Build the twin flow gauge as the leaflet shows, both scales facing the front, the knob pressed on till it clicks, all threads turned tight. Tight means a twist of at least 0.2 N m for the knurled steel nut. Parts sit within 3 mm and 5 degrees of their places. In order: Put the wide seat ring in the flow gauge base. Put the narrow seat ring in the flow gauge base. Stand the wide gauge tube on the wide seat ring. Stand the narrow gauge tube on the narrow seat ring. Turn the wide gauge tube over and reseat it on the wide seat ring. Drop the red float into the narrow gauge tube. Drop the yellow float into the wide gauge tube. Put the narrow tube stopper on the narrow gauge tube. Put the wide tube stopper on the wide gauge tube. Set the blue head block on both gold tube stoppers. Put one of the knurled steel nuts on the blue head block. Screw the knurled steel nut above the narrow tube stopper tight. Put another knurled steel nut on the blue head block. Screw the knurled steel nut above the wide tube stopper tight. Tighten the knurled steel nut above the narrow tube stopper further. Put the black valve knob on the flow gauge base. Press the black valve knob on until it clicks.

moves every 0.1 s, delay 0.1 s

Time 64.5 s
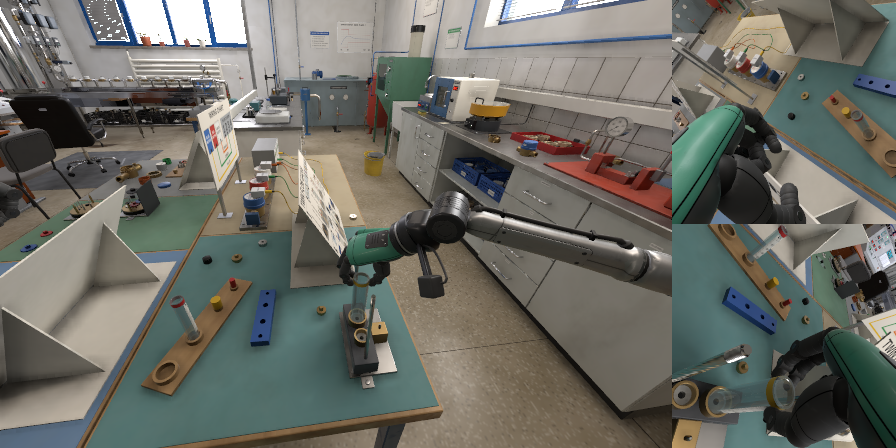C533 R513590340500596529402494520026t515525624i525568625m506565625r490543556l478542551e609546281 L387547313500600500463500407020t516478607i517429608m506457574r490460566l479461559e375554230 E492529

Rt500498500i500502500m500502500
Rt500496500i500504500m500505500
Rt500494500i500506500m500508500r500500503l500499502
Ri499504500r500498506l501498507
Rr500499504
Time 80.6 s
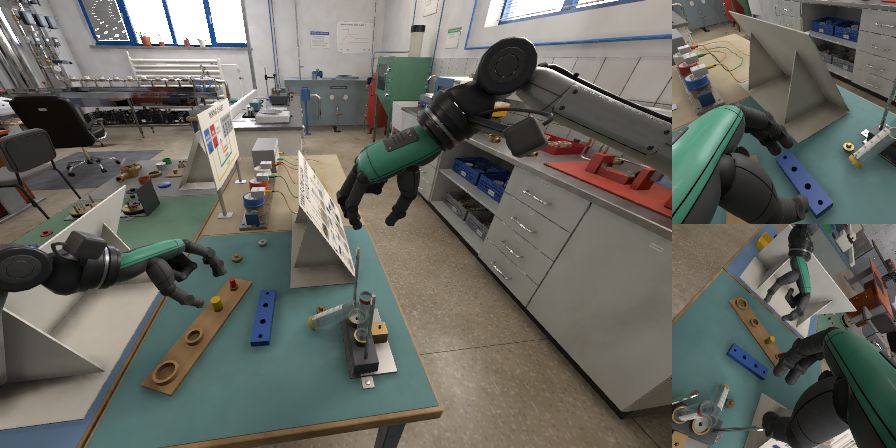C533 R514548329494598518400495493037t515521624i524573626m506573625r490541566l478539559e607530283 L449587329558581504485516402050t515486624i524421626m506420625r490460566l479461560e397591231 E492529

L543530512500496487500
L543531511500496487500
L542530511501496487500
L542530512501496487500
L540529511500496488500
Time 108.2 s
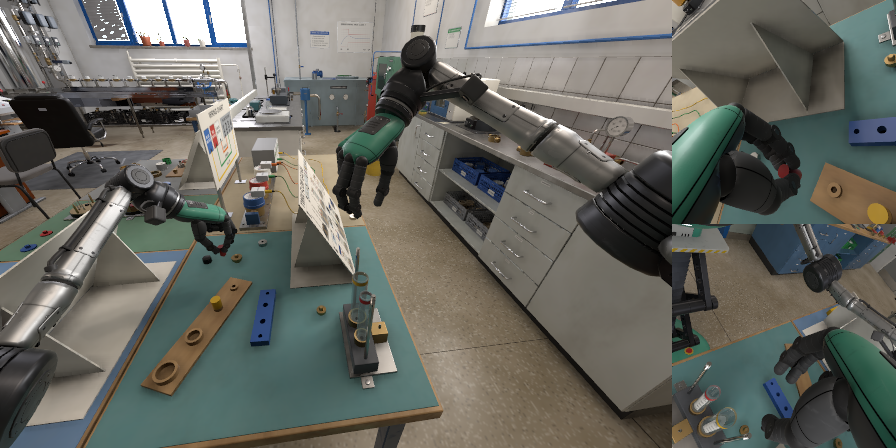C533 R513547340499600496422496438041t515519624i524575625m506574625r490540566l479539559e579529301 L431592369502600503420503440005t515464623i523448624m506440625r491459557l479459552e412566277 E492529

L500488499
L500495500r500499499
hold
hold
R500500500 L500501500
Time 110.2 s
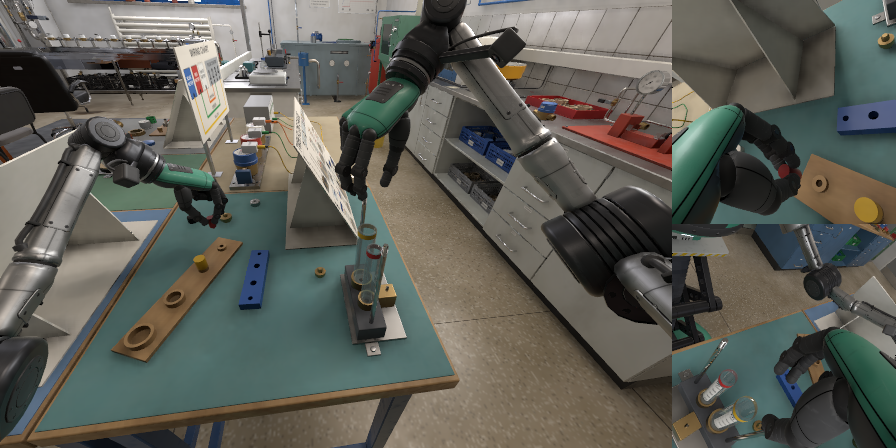C538 R514543331499600496422497438041t515519624i524575625m506574625r490540566l479539559e575543300 L432583360502600502420503440006t515464624i524446625m506440625r490457556l478459551e412568271 E492529

R501501501500501500500 L503500500500501500500t499495499i500501500r500500501
R505498502500505500500e510496497 L514495493500502500500
R510495503500510500500e518491495 L527489485500503500500
R515493504500514500500e524489492 L538485480500503500500
R517493505500517499500e526490490 L543483478500504500500t499493498m500506497
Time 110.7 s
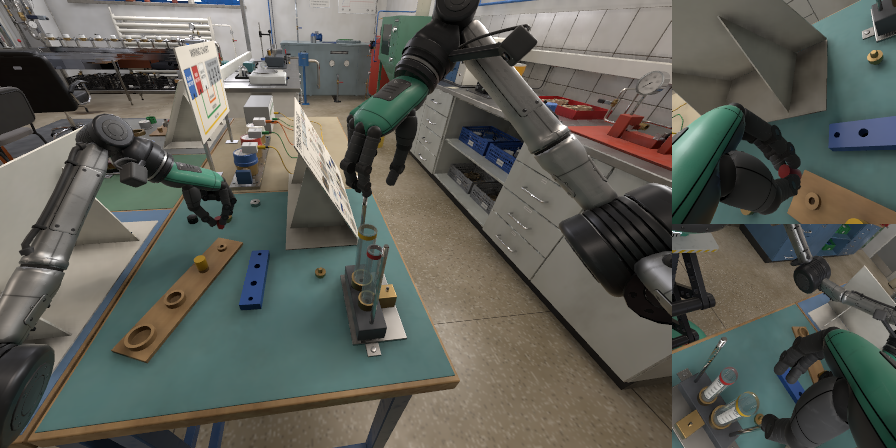C538 R518542333498600496414497449041t515519624i524575625m506574625r490540566l479539559e582540298 L443580355502600502418503442006t515464624i524447625m506440625r490457557l478458551e414571270 E492529

R518492507500518499500e523493490 L545483478500504500500t500491497i499501499m499507497r499500499
R517493507501518500500e521496490 L545483478500504500500t500490497i499502500
R517492507501518500500 L544482477499504499500
R518492506500518499500 L545482476499505499500
R518492506500517499500 L545483477500504500500i500502499m500508496
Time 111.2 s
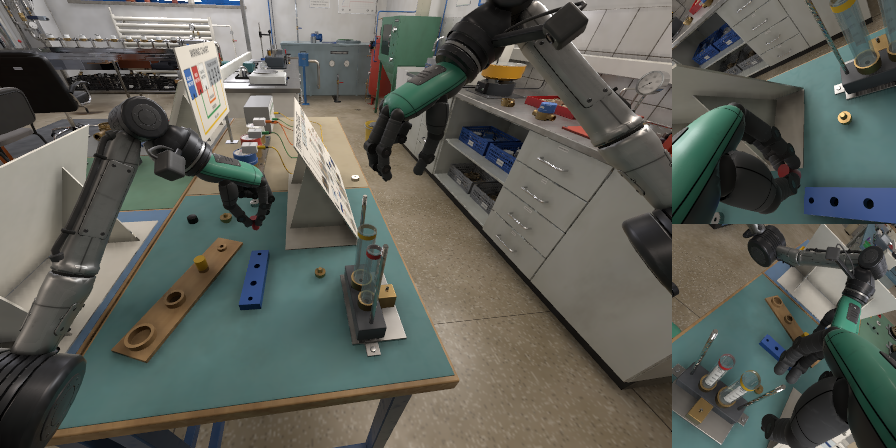C538 R527538336499600497402498480041t515519624i524575625m506574625r490540566l479539559e593537292 L467570343503600502414504449004t515463624i523447625m505440625r490457556l478459551e421574271 E492529

R517492506501517500500 L545482478500504500500e510495507
R517492506501518500500 L545482477500504500500e505489509
R517492506500518499500 L544482477500504500500e502485510
R518492506500518499500 L544482477499504499500e502482512
R518492507500518499500 L544481478499505499500e505480513
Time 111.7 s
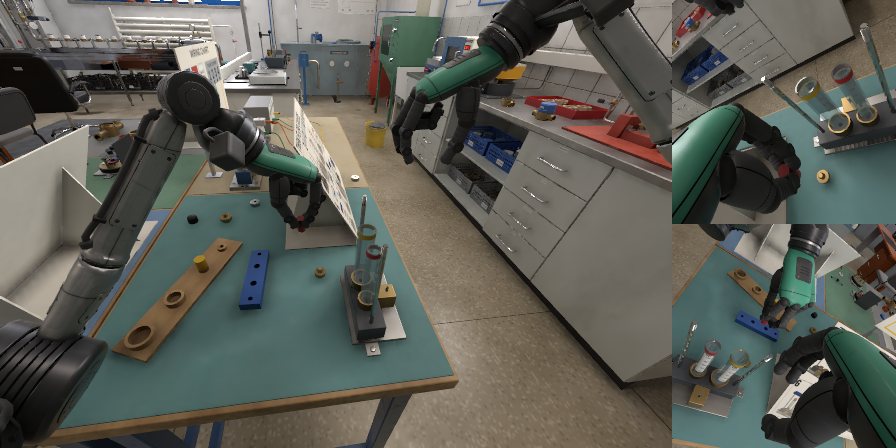C538 R537533340499600498401499514041t515519624i524575625m506574625r490540566l479539559e601535287 L491560330503600502411503455004t515463624i523448625m506441625r490457556l478459551e424568276 E492529

R517492506500518500500 L544482478500505499500e505476513
R517491506501517500500 L543482478500504499500e503471512
R518492506501517499500 L538484480500503499500e502469511
R517492506500518499500 L532488484500503499500e502472509
R517492506500518499500 L522497489e501482506
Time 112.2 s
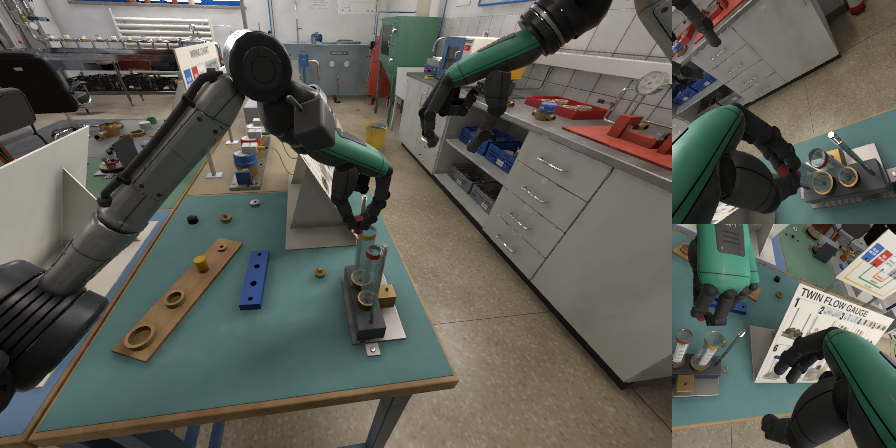C538 R546529344499600499411499546041t515519624i524575625m506574625r490540566l479539559e606533282 L513552320503600502407504462004t515463624i523448625m506441625r490457556l478459551e426553283 E492529

R517492507501518499500 L514504493e501494502
R516492507501517499500 Lt498491497
R516492506500516499500 L502501499t498494498i500499500m500506497
R514494504500515499500
R512495504500513500500
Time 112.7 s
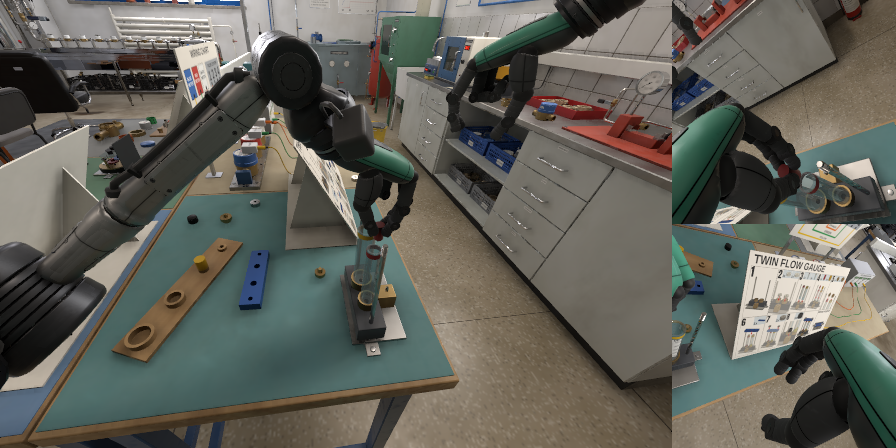C538 R555525347500600500430500571041t515519624i524575625m506574625r490540566l479539559e609531279 L517554318504600502407504463005t515464624i523447625m506440625r490457556l478459551e426552283 E492529

R510495504500510500500 Li500501500
R508496503500508499500
R504498501
hold
hold
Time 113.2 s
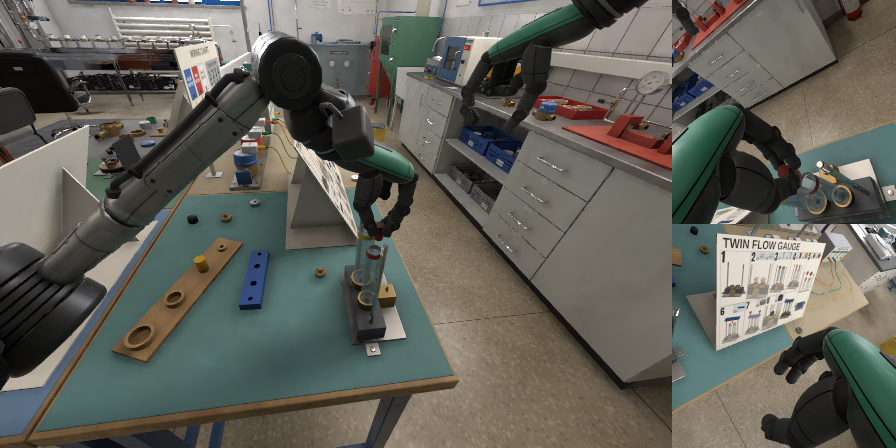C538 R558524348500600500438500579041t515519624i524575625m506574625r490540566l479539559e610530278 L517554318504600502407504463005t515464624i524448625m506440625r490457556l478459551e426552283 E492529

L499500500
L499502500500501501500
L498504499
L499505499
L499505499
L499505499
L499505500
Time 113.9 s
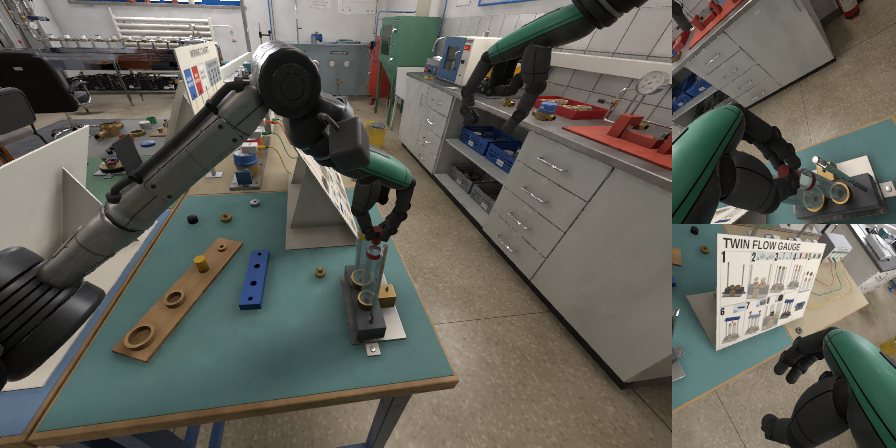C538 R558524348500600500438500579041t515519624i524575625m506574625r490540566l479539559e610530278 L516556317503600502407503463005t515464624i524448625m506440625r490457556l478459551e426553283 E492529

L500505500
L500505500
L500506499
L500506499
L500505500
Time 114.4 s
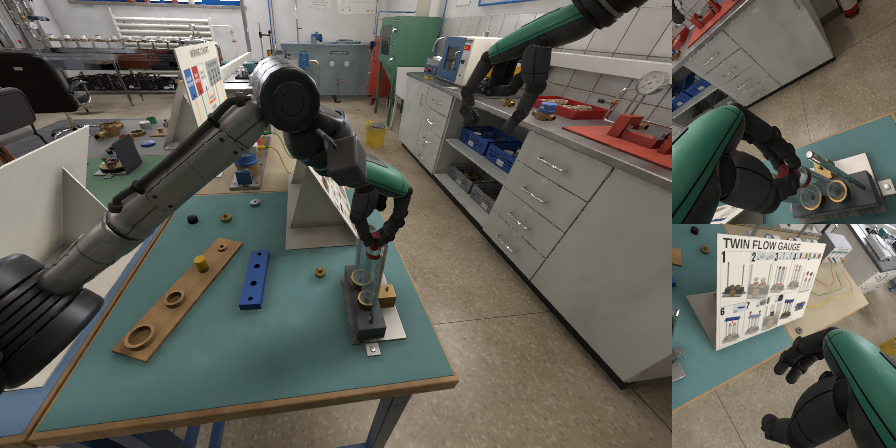C538 R558524348500600500438500579041t515519624i524575625m506574625r490540566l479539559e610530278 L516559317503600502407503463005t515464624i524448625m506440625r490457556l478459551e425555282 E492529

L500504500
L500503500
hold
hold
Lm500506498
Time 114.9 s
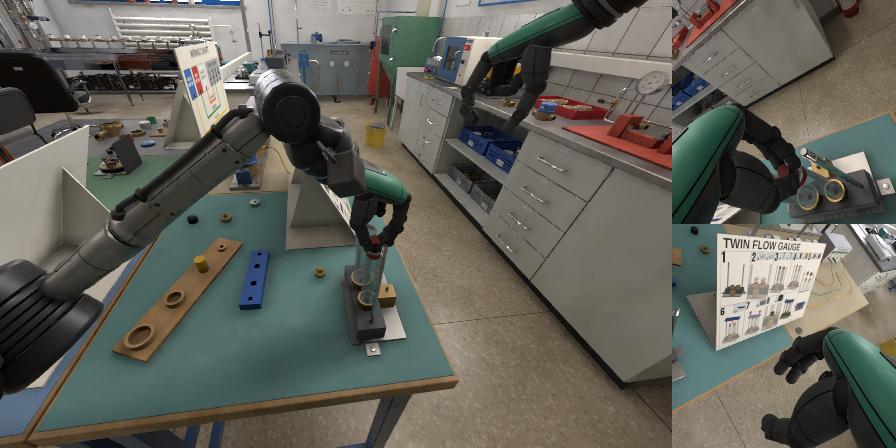C538 R558524348500600500438500579041t515519624i524575625m506574625r490540566l479539559e610530278 L516561317503600502407504463005t515464624i524448625m506440625r490457556l478459551e425556282 E492529

Lt500497499m500503499
Lt500501500m500500499
Li500499500m500499500
Lt500502500i500498500m500498500
Lt500502500i500496500m500498500
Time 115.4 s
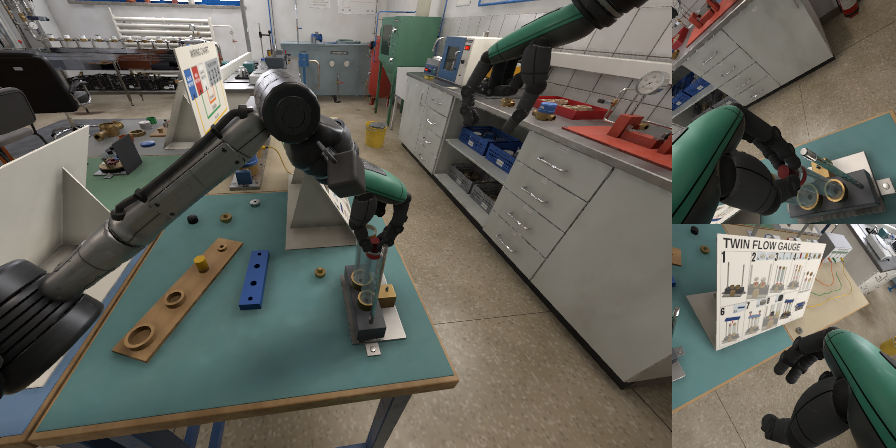C538 R558524348500600500438500579041t515519624i524575625m506574625r490540566l479539559e610530278 L516561317503600502407503463008t515466624i524447625m506438625r490457556l478459551e425556282 E492529

Lt500503500i500496500m500497500
Lt500509500i500486500m500491500r500502503l500501503
Lt500510500i500485500m500490500r500502506
Lm501493500r501502506l501503504
Li500494501m501498501r500500503l501501504
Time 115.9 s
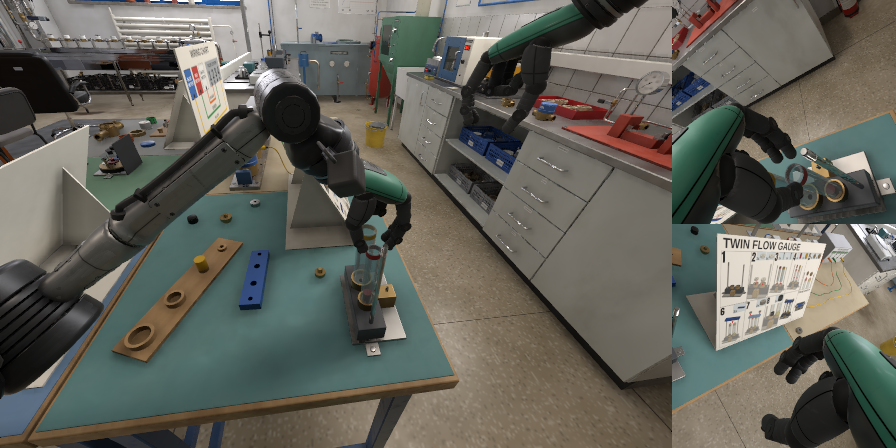C538 R558524348500600500438500579041t515519624i524575625m506574625r490540566l479539559e610530278 L516561317503600502407503463031t514476624i524431625m506428625r490460561l478460554e425556282 E492529

Lr500500502
Lt501501500m500501500r500500502l500499503
L499492500r500500502l500500502
L498482500r500500502l500500502
L488482503500501500500r500500502
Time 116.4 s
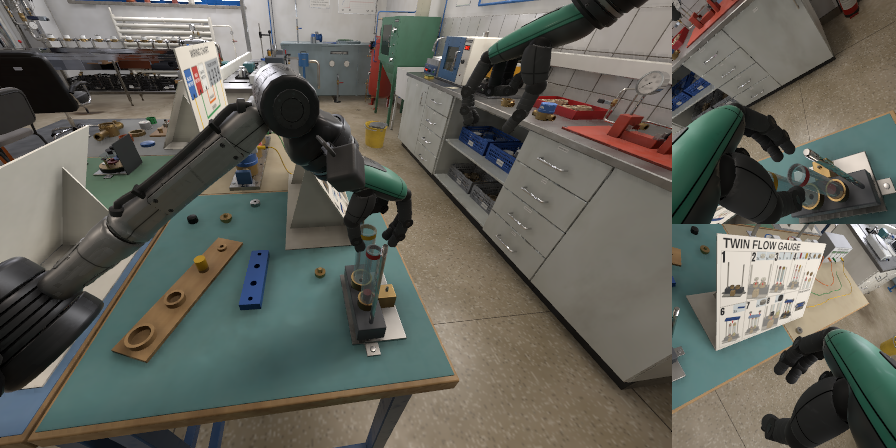C538 R558524348500600500438500579041t515519624i524575625m506574625r490540566l479539559e610530278 L515557318503600502407504463033t515477624i524429626m506429625r490460564l478461559e425554282 E492529

L472493507499502500500r500500502
L459505512499503500500
L454513514500503500500
L453518514500503500500
L454519513500504500500
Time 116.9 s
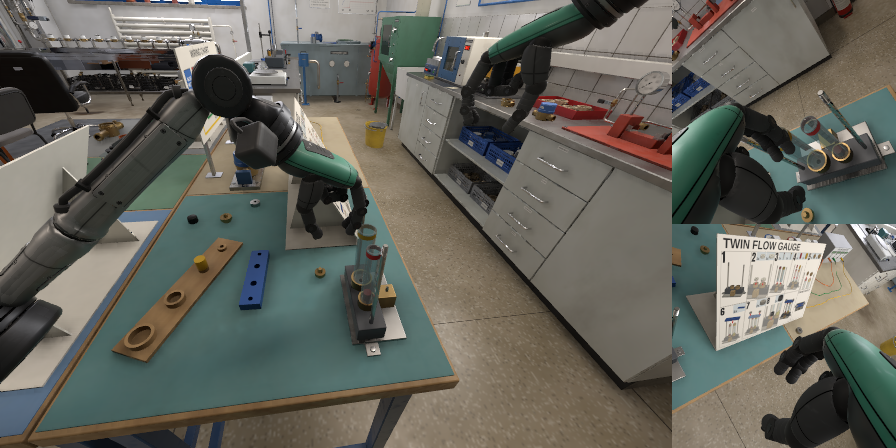C538 R558524348500600500438500579041t515519624i524575625m506574625r490540566l479539559e610530278 L495560324503600501405503468033t515477624i524429626m506429625r490460566l478461559e413557276 E492529

L455518513500504500500
L454518513500504500500
L454518514500504500500
L453518514500503501500
L454518513499503501500
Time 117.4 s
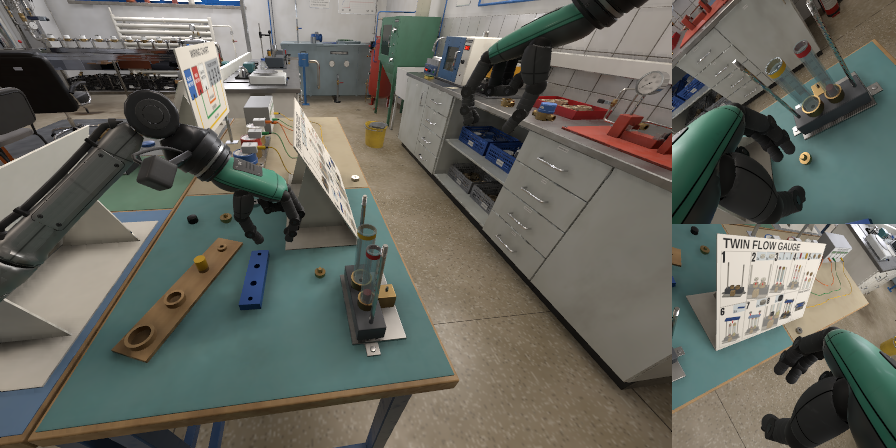C538 R558524348500600500438500579041t515519624i524575625m506574625r490540566l479539559e610530278 L470570331503600501403503475033t515477624i524429626m506429625r490460566l478461559e402561267 E492529

L454517513500503500500
L454518513500504500500
L454518514500504500500e490496493
L455518514500503500500
L455517513500503501500
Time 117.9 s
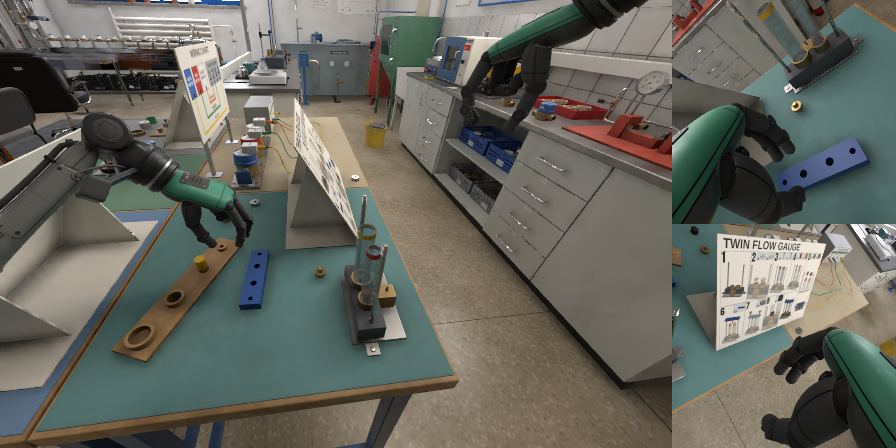C538 R558523348500600500438500579041t515519624i524575625m506574625r490540566l479539559e610530278 L445580338504600500402504481033t515477624i524429626m506429625r490460566l478461559e397561263 E492529

L459516511500503501500
L465514510500503500500
L474514508
L483515505500501501500
L492512502
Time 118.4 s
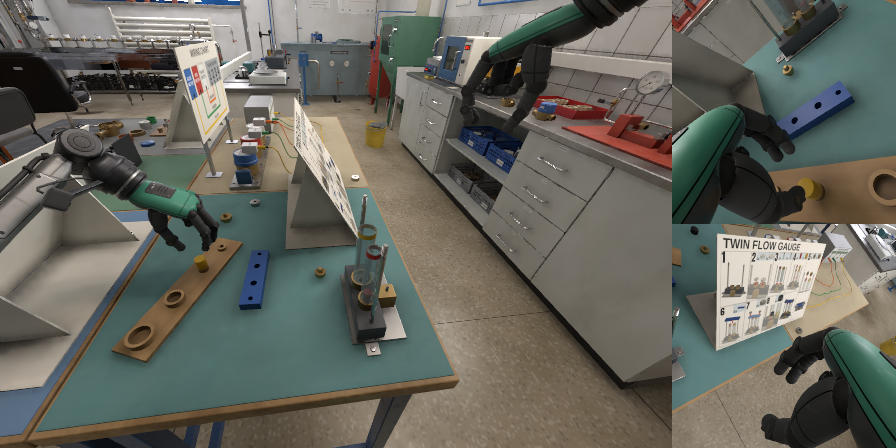C538 R558523348500600500438500579041t515519624i524575625m506574625r490540566l479539559e610530278 L428589343504600500401504486033t515477624i524429626m506429625r490460566l478461559e397560263 E492529

L498506500
L500501500
hold
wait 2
L500509500501501500500
L501518499
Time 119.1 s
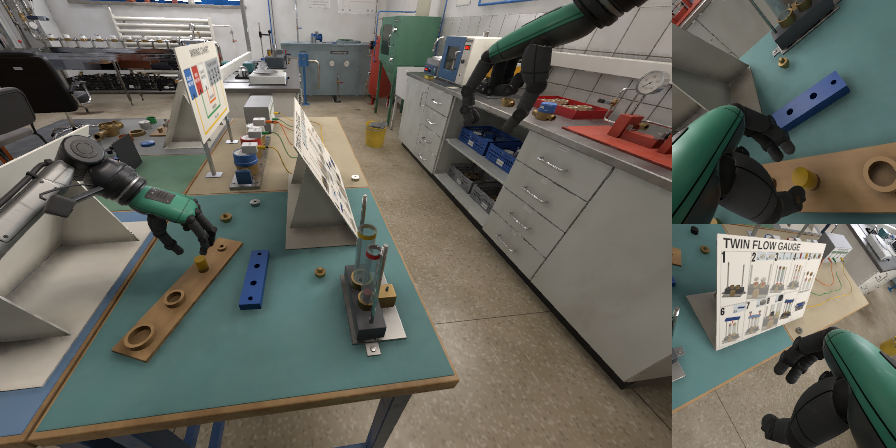C538 R558523348500600500438500579041t515519624i524575625m506574625r490540566l479539559e610530278 L427590343503600500401503486033t515477624i524429626m506429625r490460566l478461559e397561263 E492529

L501519499
L500515500
L500509500
L500503500
hold
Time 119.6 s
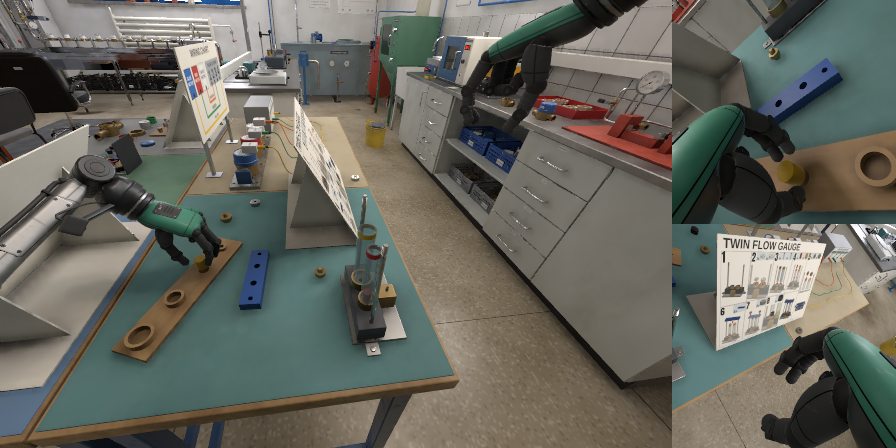C538 R558523348500600500438500579041t515519624i524575625m506574625r490540566l479539559e610530278 L428598343503600500401503487033t515477624i524429626m506429625r490460566l478461559e398563262 E492529

hold
Lt500499501i500504500m500502501
Lt500493501i500509500m500508501
Lt500489500i500513500m500512500
Lt500488500i500506500m500507500
Lt500495499i500505499m500507499
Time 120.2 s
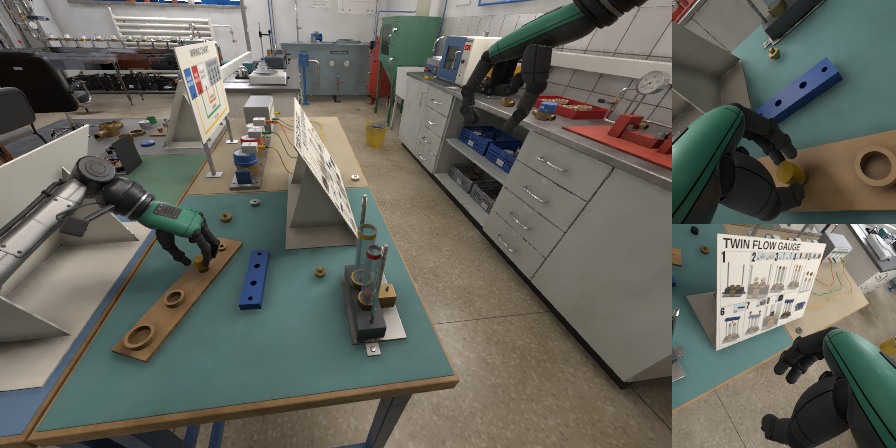C538 R558523348500600500438500579041t515519624i524575625m506574625r490540566l479539559e610530278 L428598343503600501401503487017t515470625i524439626m506437626r490460566l478461559e398563262 E492529

Lt500498499m500504498
Lt500495498i499504499m500507497r500500498l501500498
Lt500489496i499505498m499507496r500500497
L500498500l501500497
L502490499t500488497i499504499m499508497r500500497
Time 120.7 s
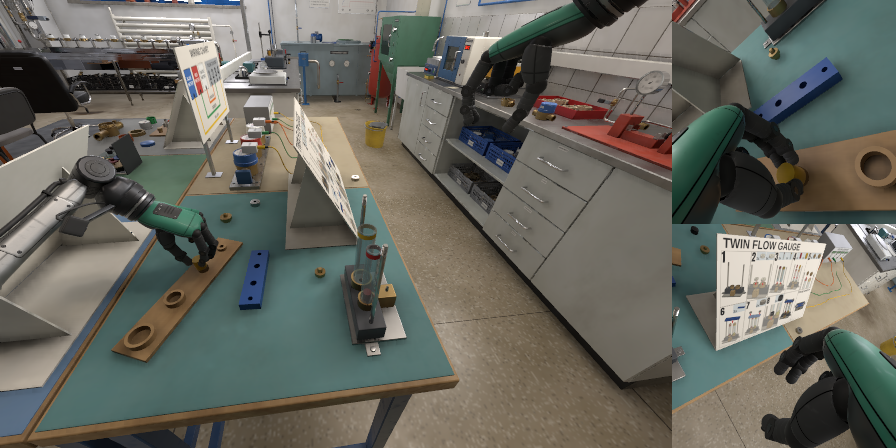C538 R558523348500600500438500579041t515519624i524575625m506574625r490540566l479539559e610530278 L428598343503600500401503487014t516469624i523443625m506438626r490460564l479460558e398563262 E492529

L506481498t500492498i500502500m500506498r500500497l501500498
L518477496l500500498
L530477493r500500497l500500498
L539477491l500500498
L543476491e503498504
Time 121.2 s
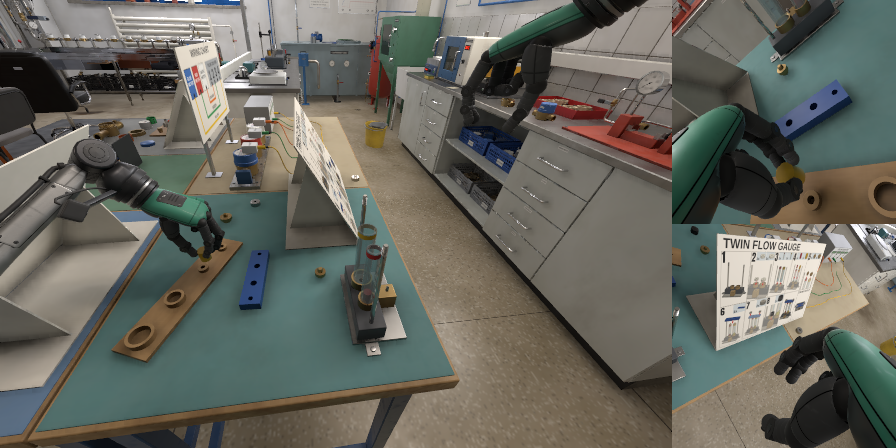C538 R558523348500600500438500579041t515519624i524575625m506574625r490540566l479539559e610530278 L437588341503600501401503487014t516469624i524443625m506437626r490460560l479460554e398562263 E492529

L545476491r500499498l500499498e505496507
L545476490
L545476490
L544476490t499493498r500499499l500499499
L544476490
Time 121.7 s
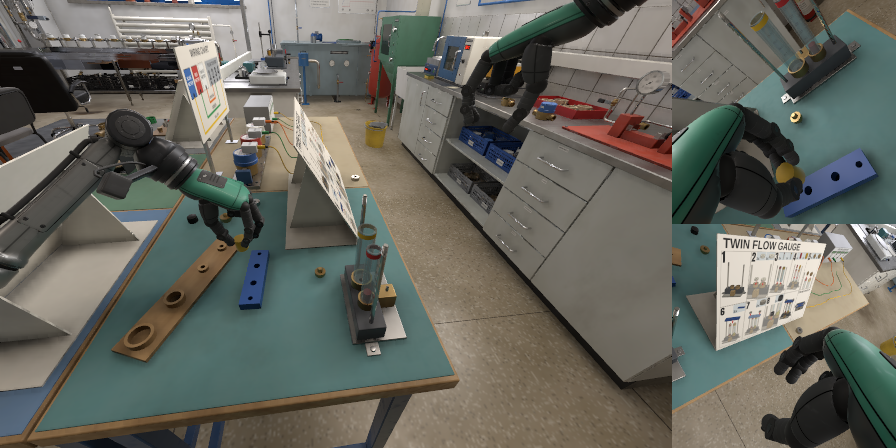C538 R558523348500600500438500579041t515519624i524575625m506574625r490540566l479539559e610530278 L461575336503600501401503487014t516469624i524443625m506437626r490459558l478459552e403560268 E492529

L545476490
L545476490r499499499
L544476490
L544476491
L544477491
